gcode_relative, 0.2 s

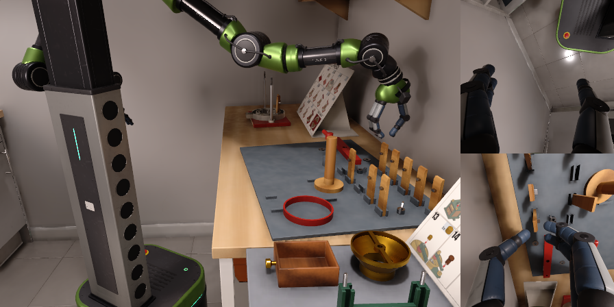R 183 -917 1026, -2 3 -100, -59 81 3, 22, tips 0 -20 145, 12 19 147, -12 19 147. L 190 219 886, 30 0 -95, -95 0 -30, 126, tips 0 75 145, 12 -74 147, -12 -74 147. Base. Camera -854 -1028 1339, 79 49 -36, 51 -86 -4

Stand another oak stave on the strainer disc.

T1 G91 G1 X1.1 Y-0.1 Z-14.1 A0.0 B0.0 C0.0 S21.1
